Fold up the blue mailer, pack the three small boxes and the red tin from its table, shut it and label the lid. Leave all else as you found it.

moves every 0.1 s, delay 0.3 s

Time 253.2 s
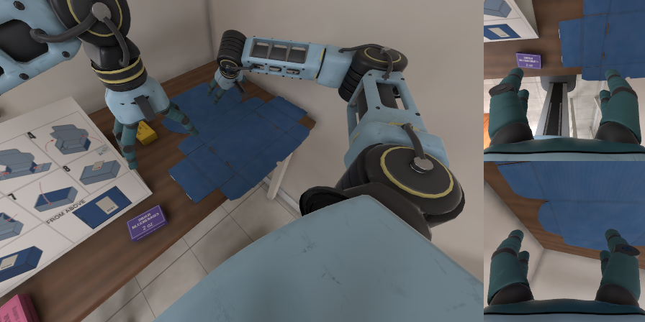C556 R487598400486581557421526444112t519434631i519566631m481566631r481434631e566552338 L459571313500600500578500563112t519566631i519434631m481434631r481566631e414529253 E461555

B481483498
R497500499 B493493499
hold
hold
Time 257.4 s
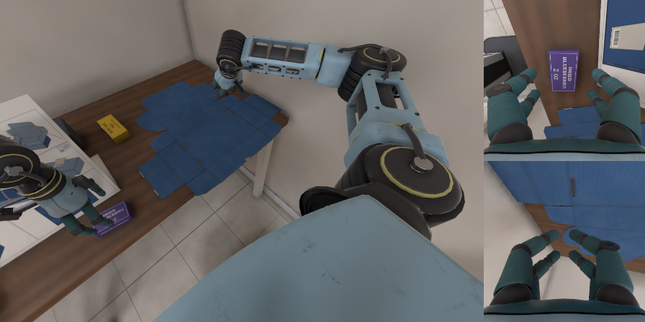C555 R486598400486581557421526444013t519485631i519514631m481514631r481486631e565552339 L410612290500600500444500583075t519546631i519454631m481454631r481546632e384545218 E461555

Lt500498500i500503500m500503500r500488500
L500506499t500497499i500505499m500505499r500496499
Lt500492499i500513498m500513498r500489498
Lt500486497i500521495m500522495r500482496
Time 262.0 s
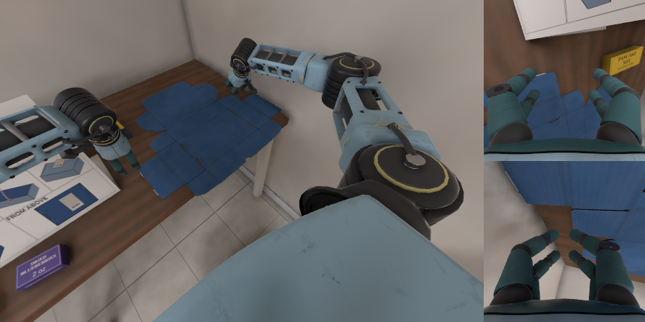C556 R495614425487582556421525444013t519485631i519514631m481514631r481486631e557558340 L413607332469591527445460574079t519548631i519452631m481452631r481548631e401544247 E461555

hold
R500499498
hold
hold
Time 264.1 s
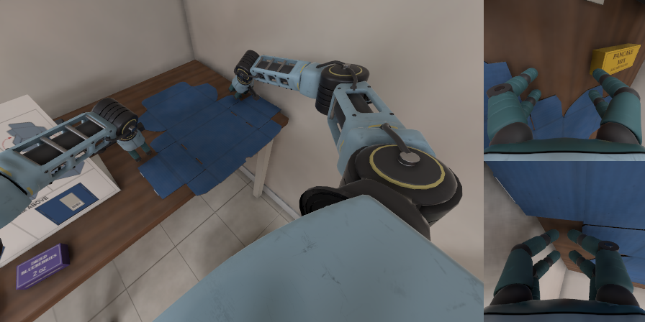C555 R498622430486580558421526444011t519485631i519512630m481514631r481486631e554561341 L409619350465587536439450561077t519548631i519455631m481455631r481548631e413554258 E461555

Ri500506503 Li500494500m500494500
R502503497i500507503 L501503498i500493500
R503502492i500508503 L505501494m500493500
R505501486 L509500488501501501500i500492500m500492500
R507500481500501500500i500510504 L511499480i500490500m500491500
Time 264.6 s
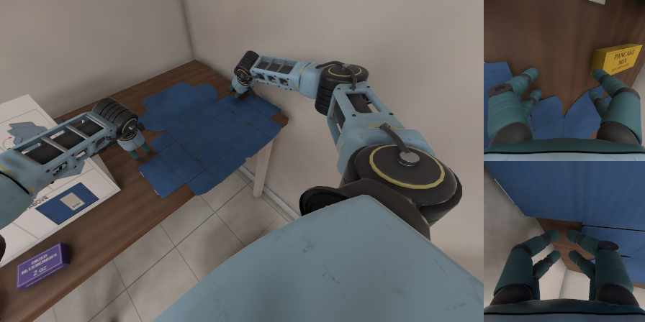C555 R498622430486580558421526444010t519485631i519511629m481514631r481486631e554561341 L409620351465587535438451561076t519548631i519455631m481455631r481548631e413555258 E461555

R508499477i500511504 L512500474500502500500m500491499
R509500474499502500500 L511501471500502500500i500491499m500491499
R510501473i500510503 L510502470500503500500
R511501472499502499500 L510502469
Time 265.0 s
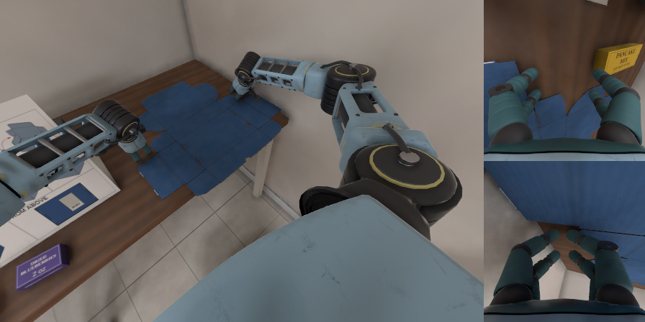C555 R499622426486580558421526445010t519485631i519511630m481514631r481486631e558561340 L411619347465587536439450561078t519548631i519454632m481454632r481548631e410553255 E461555

R511501471i500510502 L510502468499503500500
R511502471500502499500i500509502 L510502468499503500500m500495499
R511502471 L508502473e489493488
R512502471500502500500e519494492 L505502482
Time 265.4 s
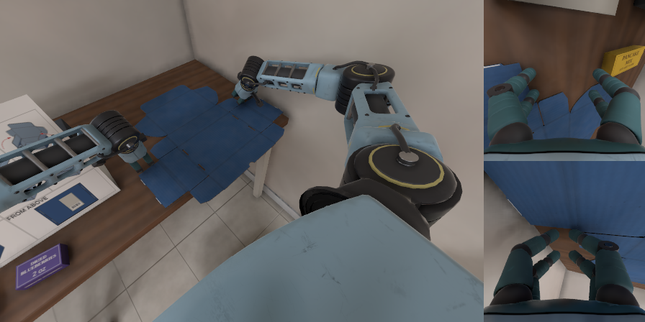C555 R501621419487580558420526446013t519485631i519514631m481514631r481486631e566560338 L414619340466586537440450563080t519548631i519452632m481451631r481548631e403551250 E461555

R512502471499502500500 Li500495499m500496499
R513503471499502500500 Lm500497499
R510503476i500506501
Li500495499m500497500
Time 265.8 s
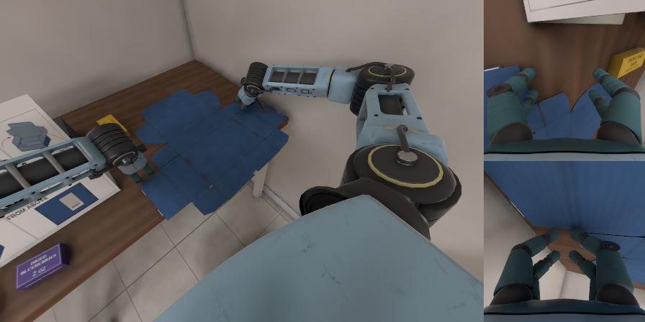C555 R505621410489580559419527448014t519485631i519516632m481514631r481486631e573558335 L417618330467586538442450564081t519548631i519451631m481450631r481548631e399548246 E461555

Li500496499m500498500
Ri500505502
Ri500505502
Lm500499500
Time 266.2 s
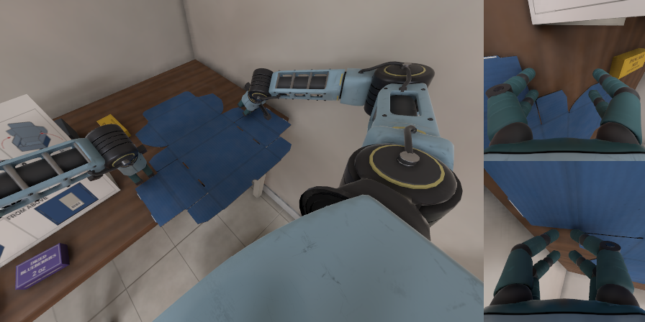C555 R508621402489580559418526449015t519485631i519516631m481514631r481486631e578556332 L417619330467587537442450565081t519548631i519451631m481450631r481548631e399548246 E461555

R501500498t500495500i500511501m500506500r500494500 L499500499501499499500t500494500i500505500m500506500r500494500
R497490500499496498500t500487500i500521500m500514500r500486500 L494491503502493494500t500490500i500511500m500511500
R494479499497491496500i500523500 L489481509505486487500t500495500i500506500m500511500
R492478481493479492500i500521499 L489479514508475475500t500495500i500506500m500506500r500495500
R493485458489467488500i500508500 L491485517511466465500t500498500r500497500
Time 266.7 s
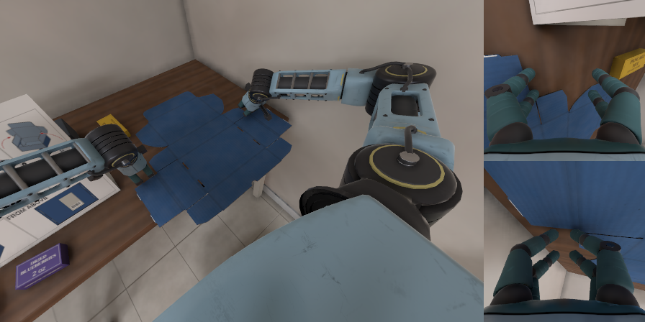C555 R509621402489581558418526449018t519483632i519517631m481517631r481483631e578556332 L417619329467587537441451564077t519545631i519452631m481452631r481545631e399548246 E461555

R496495439486458485500i500495500m500501500r500499500 L494492519513460458500t500493500i500510500m500508500r500491500
R497499431484455484500i500491500 L496496520514457455500t500498500i500505500m500505500r500496500
R497502429484453484500i500492500 L496498520515457454500t500501500i500501500m500501500r500499500
R496503428483453483500i500495500 L496499520515457454500t500502500
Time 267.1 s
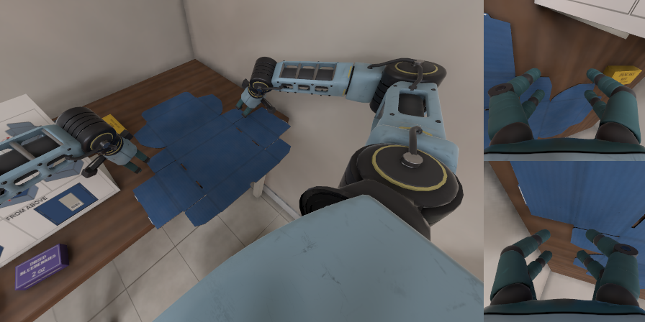C556 R507616397485585551431528433050t519472632i519538631m481528631r481472631e580555331 L415614333479591537419463545064t519539631i519459631m481460631r481541631e397549243 E461555

R496503427483453483500 L496499519515457454500m500497500
R496503426482453483500 L497499519515457454500
R496503426482453483500 L498500519515456454500
R496503428483454483500e479501514 L498500519515457454500e498526486
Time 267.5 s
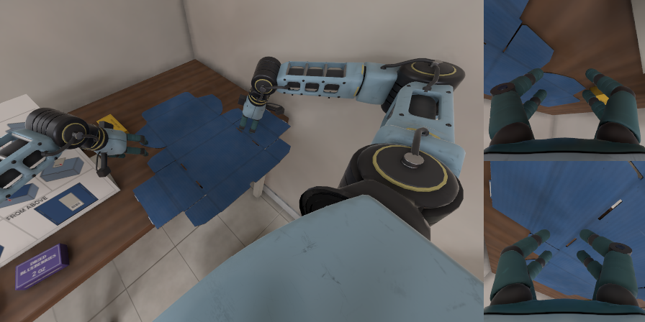C555 R505616371483596523485521403041t519472632i519529631m481528631r481472631e584553328 L414613341508587549401514491059t519538631i519462631m481463631r481537631e395557240 E461555

R496502434484458484500 L499500517514461458500
R497502442486462486500 L499500514512466463500
R498503449488468487500 L501501512511471468500e508533492
R499510464492477491500 L501507508508480478500e513539494
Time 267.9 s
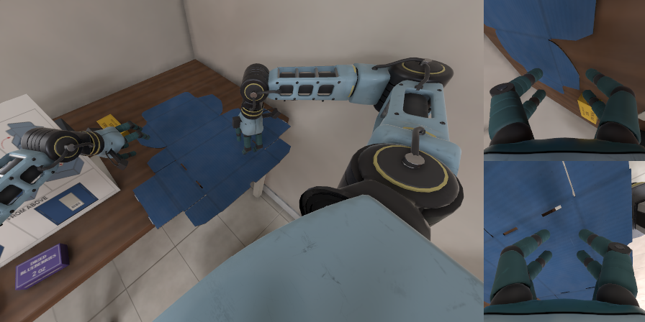C555 R504618347495600499538501407040t519472632i519528631m481528631r481472631e581554330 L413612349519570569435562455060t519538631i519462631m481462631r481538631e394566235 E461555

R500516479 L501514504e515536496
R501517491 L500513500e511524498
R501513496 L500509499
R501508497
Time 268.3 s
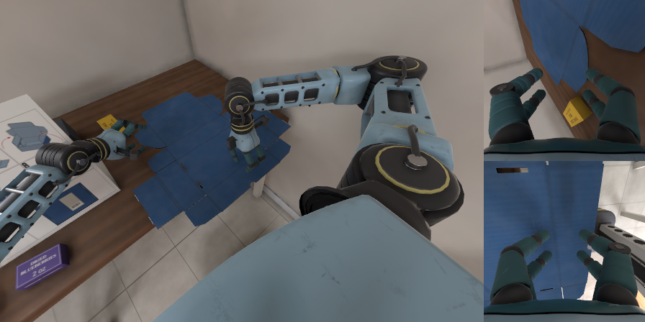C555 R503619332511599488565484426040t519472632i519528631m481528631r481472631e574555335 L413613353517556581475582449060t519538631i519462631m481462631r481538631e395575233 E461555

R501507497 L502500500
L504500509
L506499519
Rt500499500 L508499526
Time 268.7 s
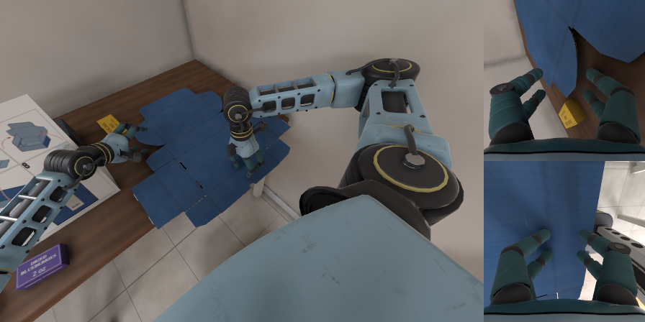C555 R504623331512599488567483427040t519472631i519528631m481528631r481472631e572556335 L413616353517555582477583449060t519538631i519462631m481462631r481538631e398581232 E461555

L509499529
Rr500499500 L509499530
L509499529
Rt500499500 L507499521
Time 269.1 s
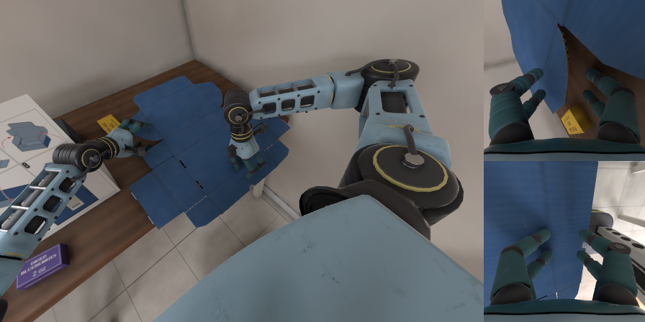C555 R504624331512599488567483427040t519472631i519528631m481528631r481472631e573556335 L415616360517555582477583449060t519538631i519462631m481462631r481538631e401581237 E461555

hold
hold
Rt500499500 L499499500500499500500
hold
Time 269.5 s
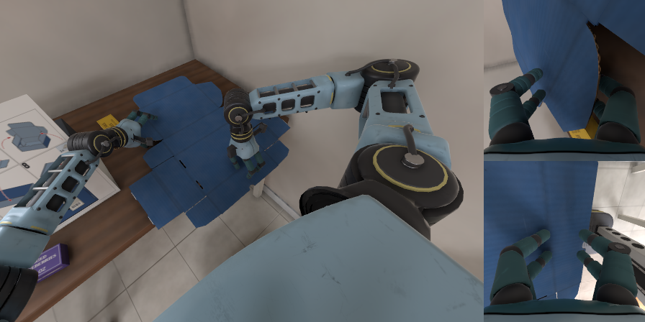C555 R504624331512599488567483428040t519472631i519528631m481528631r481472631e573556335 L418616368517555582477583449060t519538631i519462631m481462631r481538631e408579246 E461555

L500499499
hold
hold
R500494499t500498500
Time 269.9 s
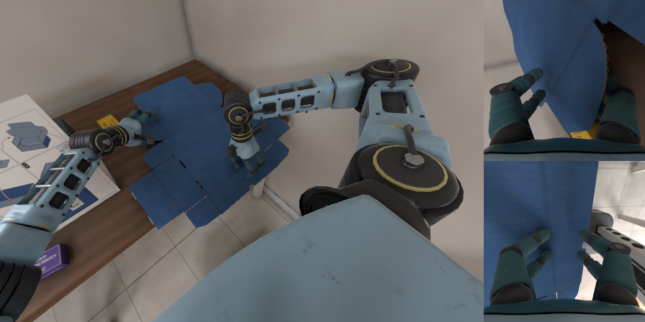C555 R504624331512599488567483428040t519472631i519528631m481528631r481472631e573556335 L418616369517555582477583449060t519538631i519462631m481462631r481538631e409579247 E461555

R498488501500500501500r500498501
R490483507505500505500
R481483514511500510500t500501500r500499501
R471486521518500516500r500501500
R465491526523501521500
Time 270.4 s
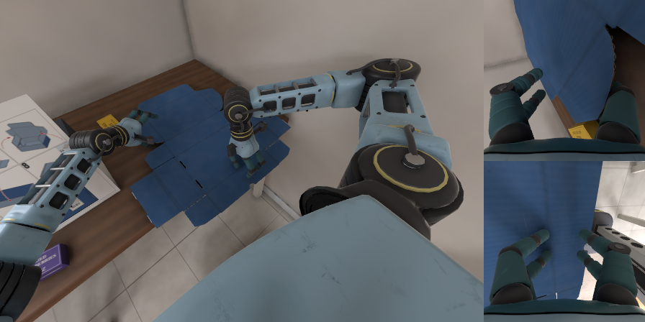C555 R503622331511599488567484428041t519471631i519528631m481528631r481471631e573556335 L418616369516555582477583449060t519538631i519462631m481462631r481538631e409578247 E461555

R461494529526501524500
R459496530526500525500 Lt500501500
R461499528525500523500
R466504524522500520500
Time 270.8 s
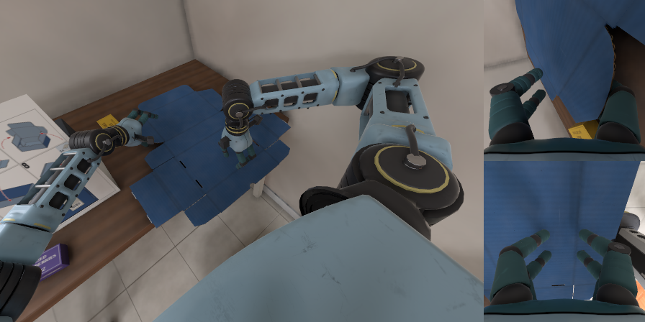C555 R496619337497600504568505427040t519472631i519528631m481528631r481471632e573555335 L418616369517555582477583449060t519538631i519462631m481462631r481538631e409579247 E461555

R477511516515500514500
R488515507509499509500 L501497498501501501500
R496513502 L504490495508504504500
Ri500501500 L509482491515507508500
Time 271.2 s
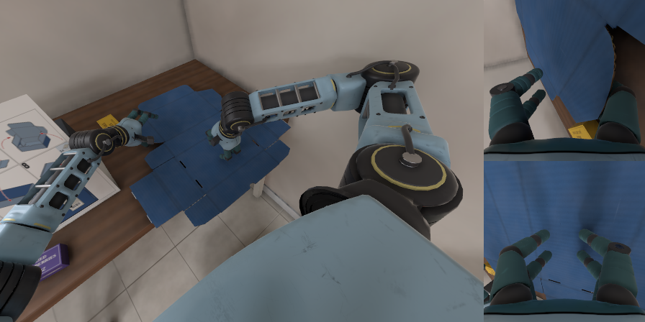C555 R481619349471590533561544434040t519472631i519528631m481528631r481472631e573557335 L418616369516555582477583449061t519539631i519462631m481462631r481538631e409579247 E461555

R499506500 L512477487522510511500t500499499
Ri500504501m500504501 L515474485525512513500
Ri500505501m500505501 L517474483527515514500t500498499
Ri500506502m500506502 L519473481527516516500t500497500
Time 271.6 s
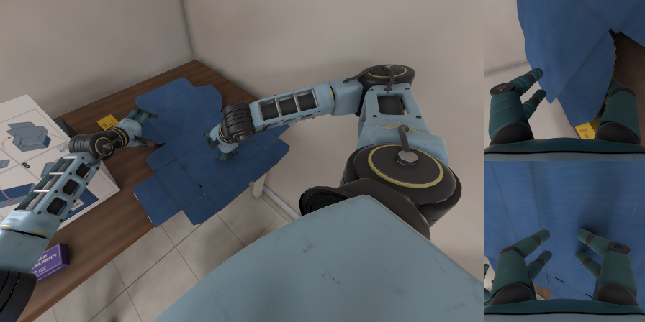C555 R479621350466587537559550436037t519472631i519525630m481525630r481472631e572559335 L418614368517550585472585456061t519539631i519462631m481462631r481538631e407580245 E461555

Ri500507502m500507502 L520475479526519518500
Rm500507502 L520476478525521520500t500496501
Ri500508502m500508502 L521476475525525522500
L525475470527531527500
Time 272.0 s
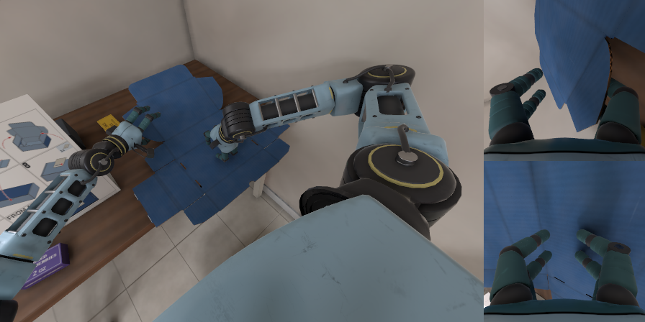C555 R479621350466587537559550436037t519472631i519525630m481525630r481472631e573559335 L425604363527524593451587492062t518540630i519462631m481462631r481538631e402583237 E461555

Ri500509502m500509502 L529476465528535533500t500497500i500499500m500499500r500501500
Rm500510502 L534479460529534536500r500501500
Ri500510502 L536484458528531537500t500499500i500497500m500497500r500503500
Rm500510502 L536491457526527536500
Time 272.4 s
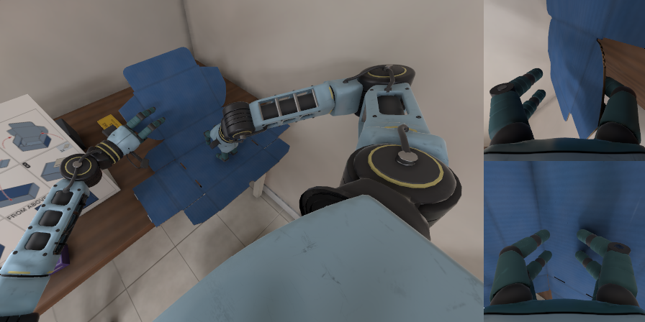C555 R479621350466587537559550436037t519472631i519525630m481525630r481472631e573559335 L432596355549510587433568530061t518539631i519462631m481462631r481539631e406594231 E461555

Ri500510503m500511503 L535497459523524535500t501498500i500499500m500499500
Ri500511503 L529502465519519529500r500500501
Rm500512502 L519504476514513519500t500498500i500502500m500502500r500499500
Ri500511502m500512502 L500502500501501499500t500494500i500510500m500510500r500490500
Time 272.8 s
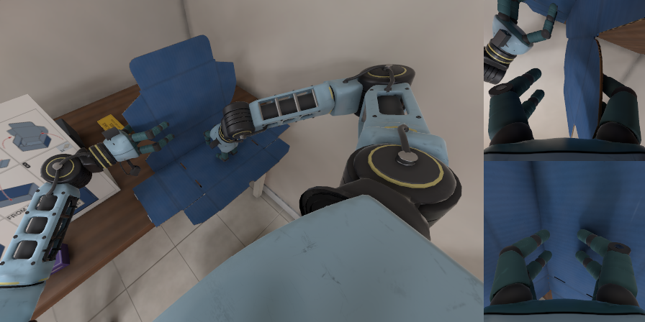C555 R479621351466587537559550437038t519472631i519526630m481526630r481472631e573559335 L444591341571510569431524568065t518541631i519459631m481460631r481541631e406596228 E461555

Ri500512502 L482499523487490481500t499489499i500518498m500517498r500482498
Rm500513502 L468500539476481468500t500486498i500521497m500521497r500479497
L462505546472475462500t500501500i500495500m500495500r500505500
Ri500513501 L461512546471469459500t500507500r500512501
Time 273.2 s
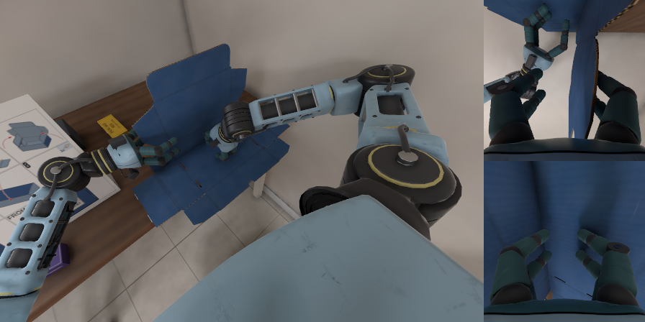C555 R479621351466587537559550437038t519472631i519526631m481526631r481472631e572559336 L449592335576515563436504577058t519539631i519464631m481464631r481537631e405596225 E461555

Rm500514501 L462518544471464458500t500509501i500486502r500516501
L466522539471463462500r500511501e496491507
R500505500t500495500i500519500m500520500r500495499 L471522532473466467500t500501500r500507500
R498496502t500487500i500528499m500529499r500488500e496495502 L480515521481475478500t500499500
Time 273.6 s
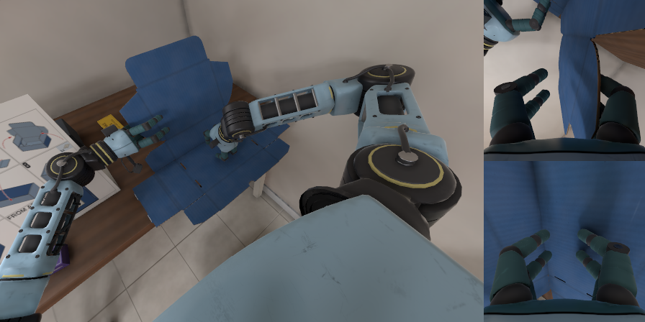C555 R479621351466587537559550437039t519472631i519527631m481526631r481472631e572559336 L437594350561507579430552549054t519537631i519467631m481466631r481535631e407595230 E461555

R498486505499503500500t500496500i500522500m500523500r500496500 Lr500501500
R509481514495512500500i500520500m500521500 L494502503r500499500
R523482523491524500500i500511500m500512499 Lr500497500
R539488532487537501500i500493500m500494500 Lr500495500
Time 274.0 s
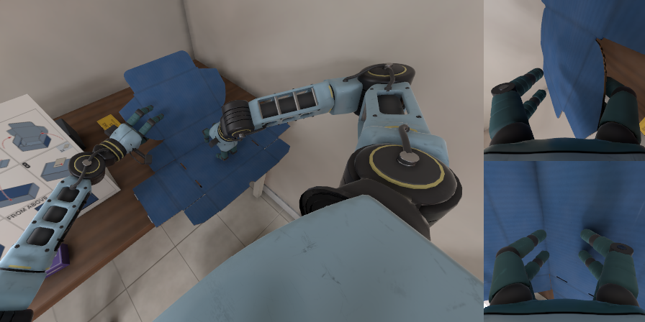C555 R479620351466586537559550437048t519467631i519531631m481531631r481468631e572558335 L429600360537514592442581511061t519539631i519462631m481463631r481543631e405591232 E461555

R550496537484545501500i500486500m500486500
R556502540482550501500i500486500m500485500 Lr500496500
R558504541481552500500i500491500m500490500 Lr500497500
R559504541480552500500
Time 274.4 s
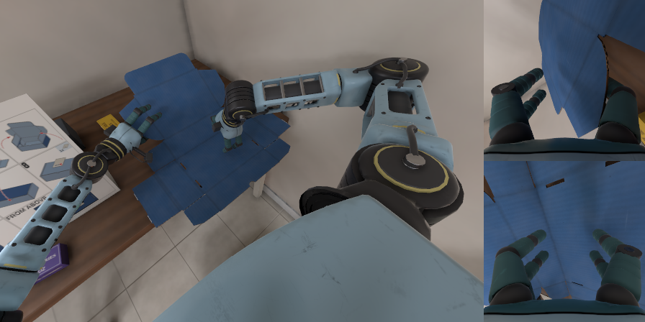C555 R484615357474590536543544422065t519467631i519548631m481549631r481466631e575555334 L427600360533516593445583505060t519539631i519462631m481463631r481541631e403588232 E461555

R559504541480552500500 Lr500498500
R559504542480552500500
R558506540481551500500m500499500
R549511534484544500500
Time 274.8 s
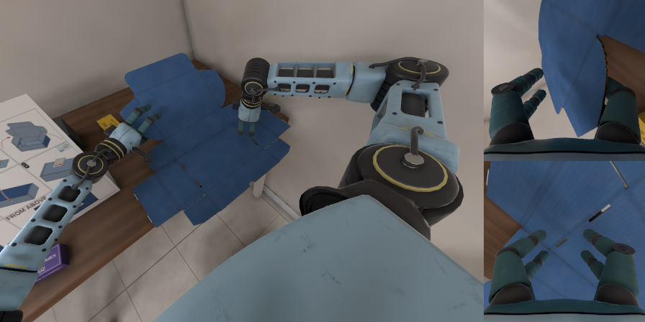C555 R503616370491596526491525404051t519467631i519534631m481535631r481467631e580554331 L427601360533516593445583505060t519539631i519462631m481463631r481538631e403588232 E461555

R538518526488534500500
R524522515493520499500
R512522507
R504516502500503499500 Lr500501500
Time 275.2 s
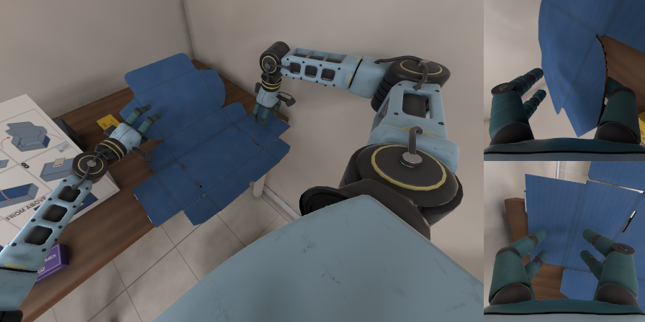C555 R524619384499600504436502424051t519467631i519534631m481534631r481467631e581554331 L427601360532516593445583505060t519539631i519462631m481463631r481537631e403588232 E461555

hold
Ri500499500
hold
hold
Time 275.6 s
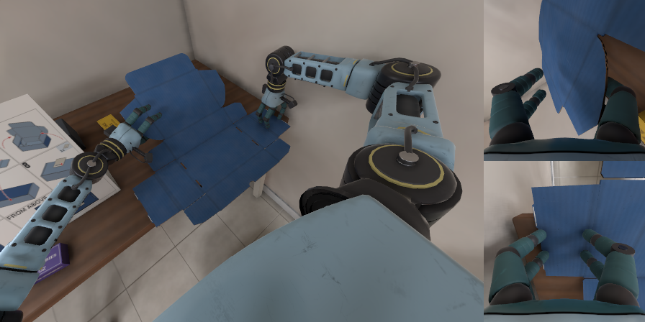C555 R528624388500600500426500432051t518467631i519534631m481533631r481467631e579556333 L427600361532516593445583505060t519539631i519462631m481463631r481537631e403588233 E461555

Rm500499500
Rt500500501
hold
L502501502
Ri500498500 L502501503
hold
Rr500499501
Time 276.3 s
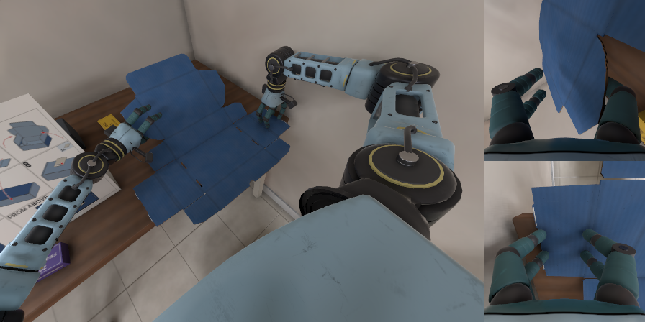C555 R528624389500600500426500432051t518467631i519534631m481534631r481467631e579556333 L427600361532516593445583505060t519539631i519462631m481463631r481538631e403588234 E461555

Rm500498501
hold
Ri500498501
L504498498503504503500
R501511499 L511491488510514512500
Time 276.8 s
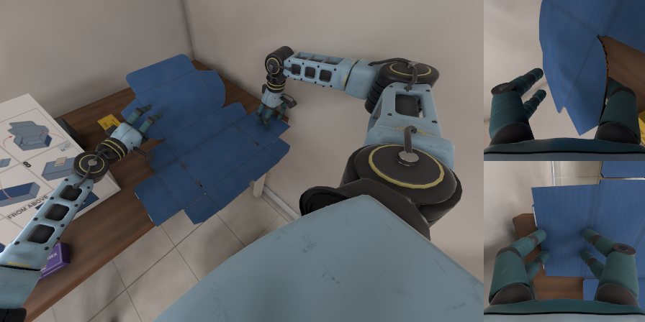C555 R528624389500600500426500432051t518467631i519534631m481533631r481467631e579556333 L427601361532516593445583505060t519539631i519462631m481463631r481538631e404588234 E461555

R501513499 L517483477519525522500t500501500i500498500m500498500r500501500
Rr500499500 L525478468526533531500
L529478463529536536500t500503500i500497500m500497500r500503500
Rt501501500 L534482459530534537500t500502500
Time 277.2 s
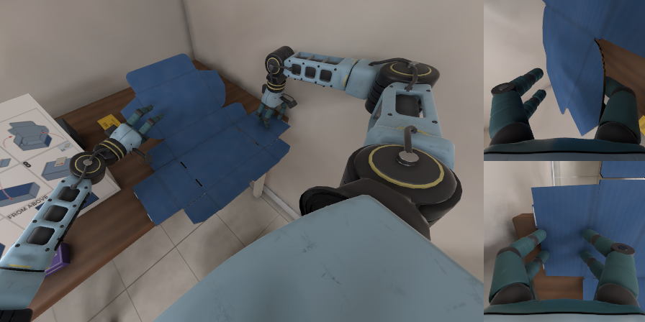C555 R528624389500600500426500432051t518467631i519533631m481533631r481467631e579556333 L429599359539514591440579514060t519539631i519462631m481463631r481538631e405590234 E461555

R502513500 L537487457529530538500t500504500i500495500m500495500r500505500
L538495456528527537500
Rt501502500 L538503456527525537500t500502500r500503500e495503484
Rr500501500 L536511456527524536500t500501500e496505483
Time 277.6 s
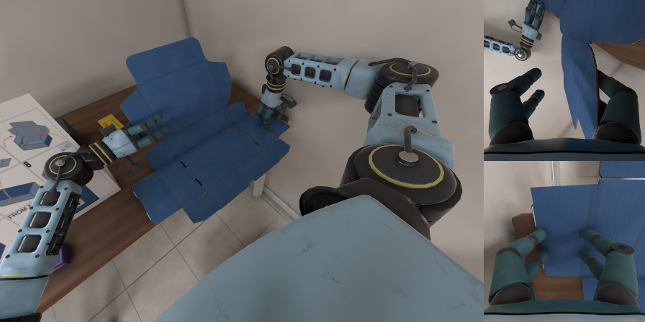C555 R528624389500600500426500432051t519466631i519533631m481533631r481466631e579556333 L439593347566508574430541558066t519542631i519460631m481460631r481542631e408595231 E461555

L535518456527524535500t500503500i500497500m500496500r500503500
Rt500502500 L531526458525527536500i500497500
Rm500499500 L528532461522530538500t500503500i500496500m500496500r500503500
L521535466516534541500t500502500
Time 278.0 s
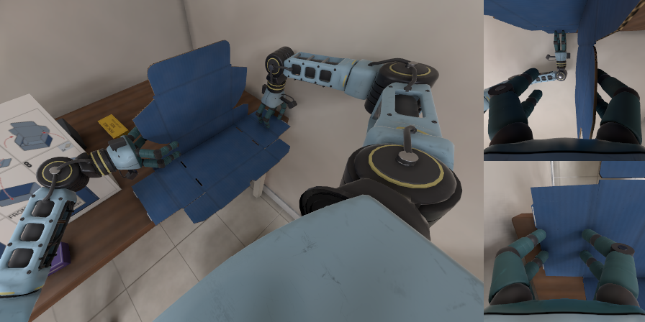C555 R528624389500600500427500432050t519466631i519533631m481533631r481466631e579556333 L449593334578517560439497579073t519546631i519456631m481456631r481547631e406597226 E461555

L515536471510535543500m500498500
Rt500503500 L509531478504533543500
Rr500501501 L505526484500527539500i500501500m500502501r500498501
L502515492t500498500i500499499m500499500
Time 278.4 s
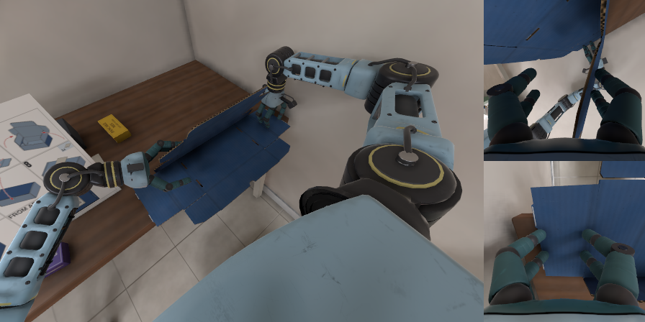C555 R528624389500600500426500432050t519466631i519533631m481533631r481467631e579556334 L459604318583541539483453587082t519551631i519452631m481452631r481551631e403596223 E461555

L501505498498505508500t500498501m500501501
Rt500503501m500499501 L501491507499490484500t500491501i500508500m500509500r500491500
L499480515499477465500i500509501m500510501r500489501
L494470525495467455500t500491501i500509501m500509500
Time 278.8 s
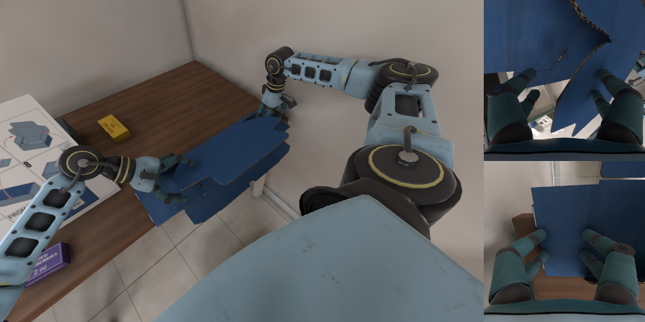C555 R528624389500600500426500432050t519467631i519533631m481533631r481467631e578556333 L460612313569570519525452584085t519553630i519452631m481452631r481551631e400588230 E461555

L486463534489463452500t500492500i500508500m500508499r500491500
L479464540482465456500t500493500i500507499m500507499r500492499
L475469542478469460500t500493500i500507499m500507499r500492499
Ri500498500 L473476542476474465500t500492499i500508499m500508499r500491499
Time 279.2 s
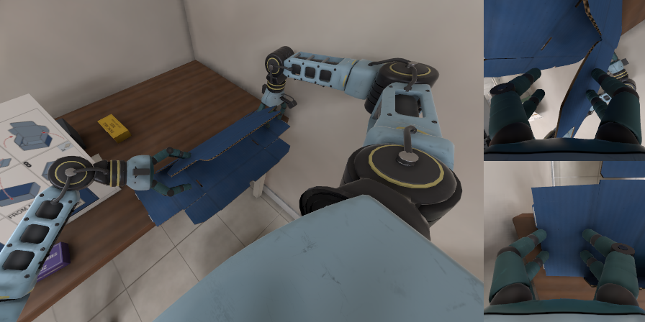C555 R528624389500600500426500432050t519467631i519533631m481533631r481467631e579556334 L459605318582545536488453587069t519545631i519460632m481461632r481542632e402593225 E461555

Rt500502500 L472481541476477468500t500492499i500507499r500491499
L473487538478480471500t500491499i500510499m500509499r500490499
Rm500498500 L474492534480482473500i500507499
L472493523482485480500t500499500i500501500m500501500r500499500
